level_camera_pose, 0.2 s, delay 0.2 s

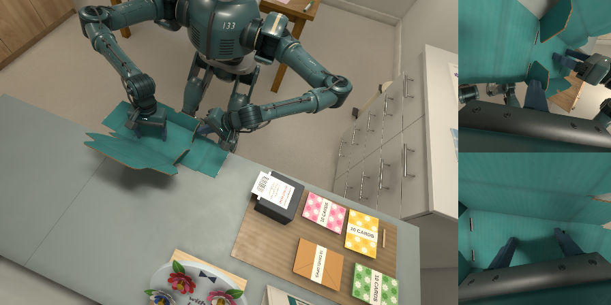R -199 725 442, -2 98 -17, -100 0 8, 78. L -26 689 453, -69 70 18, -65 -71 27, 0. Base. Camera 741, 9 88 47, 99 -10 0
R450681361498598483400500508078 L493672363431570518435429527000 B500500500

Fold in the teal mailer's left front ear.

R450685361498599484400499507078 L484673368431570518435429527000
